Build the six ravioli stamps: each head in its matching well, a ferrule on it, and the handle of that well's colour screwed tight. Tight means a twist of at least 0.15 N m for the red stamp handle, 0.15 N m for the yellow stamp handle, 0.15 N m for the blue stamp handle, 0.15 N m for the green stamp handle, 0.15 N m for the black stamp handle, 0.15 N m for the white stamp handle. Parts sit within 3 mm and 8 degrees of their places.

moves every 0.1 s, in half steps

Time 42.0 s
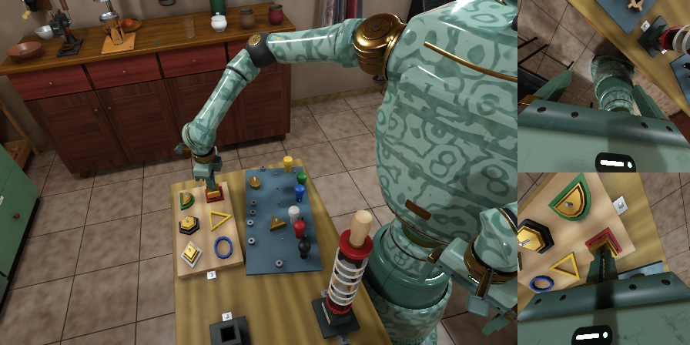C545 R450690424500600500511500599005e496596464 L581653312497600498436500577110e625586256

R502500502
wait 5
R502498500
hold
hold
R500500500
R500504500
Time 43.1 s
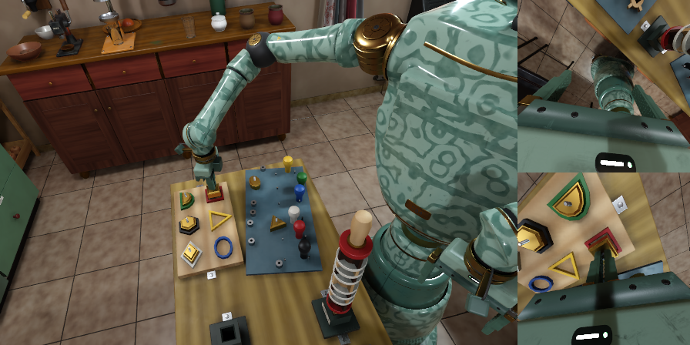C545 R450690424500600500511500599005e496596464 L581653312497600498436500577110e625586256

R500508500
R500512500
R500514502
R502512502
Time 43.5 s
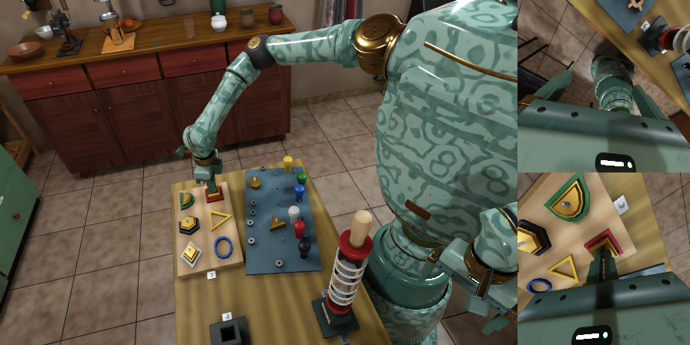C545 R450693424500600500511500599005e495597463 L581653312497600498436500577110e625586256

R502506500
hold
hold
R500500500500502500517
